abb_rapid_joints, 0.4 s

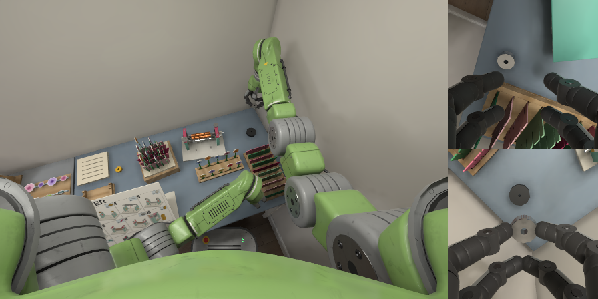R joints -6 37 30 34 137 121 75, 674 -144 263, 7 -2 -100, 35 94 1, 18, tips 18 -16 146, 18 18 146, -18 4 146, -18 -7 146. L joints -55 -26 48 69 153 93 69, 300 -125 88, 12 -21 -97, 75 66 -5, 36, tips 18 26 147, 18 -26 147, -18 -26 146, -18 26 147. Torso joints 847. Base. Head 0 62. Camera 98 0 895, 47 0 -88, 0 -100 0
T_ROB_R: MoveAbsJ [-5.9,37.3,30.1,34.2,137.2,120.6,74.7], vmax, fine, tool0;
T_ROB_R: g_MoveTo 18.2;
T_ROB_R: Set_thumb [18.3,-16.0,146.0];
T_ROB_R: Set_index [18.4,18.2,146.0];
T_ROB_R: Set_middle [-18.4,4.2,145.9];
T_ROB_R: Set_ring [-18.4,-6.8,146.1];
T_ROB_L: MoveAbsJ [-55.2,-26.0,48.2,69.2,153.4,92.9,69.2], vmax, fine, tool0;
T_ROB_L: g_MoveTo 35.9;
T_ROB_L: Set_thumb [18.4,26.1,146.8];
T_ROB_L: Set_index [18.4,-25.9,146.9];
T_ROB_L: Set_middle [-18.4,-26.3,146.5];
T_ROB_L: Set_ring [-18.4,25.8,146.7];
Set_torso [847.5];
Set_base [0.0,0.0,0.0];
Set_head [0.0,62.0];

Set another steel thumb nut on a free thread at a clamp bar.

T_ROB_R: MoveAbsJ [-5.9,37.3,30.1,34.2,137.2,120.6,74.6], vmax, fine, tool0;
T_ROB_R: g_MoveTo 3.6;
T_ROB_R: Set_thumb [18.3,-7.0,143.0];
T_ROB_R: Set_index [18.4,5.0,141.4];
T_ROB_R: Set_middle [-18.4,-8.9,139.6];
T_ROB_R: Set_ring [-18.4,5.8,140.0];
T_ROB_L: MoveAbsJ [-59.8,-20.1,41.9,63.8,156.9,82.0,65.5], vmax, fine, tool0;
T_ROB_L: Set_index [18.4,-25.6,146.9];
T_ROB_L: Set_middle [-18.4,-25.8,146.6];
Set_base [0.0,-0.1,0.0];
